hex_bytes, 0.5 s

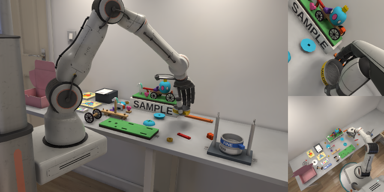R 223 425 1242, 17 98 -3, 21 -1 98, 86, tips 21 13 177, 30 120 178, 6 119 178, -17 113 173, -39 116 155. Base. Camera 532, 1 28 96, 100 -5 0

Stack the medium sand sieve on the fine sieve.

4EF56F51D83C7F190D7A6800800800800800800800800800800800800800800800800800800
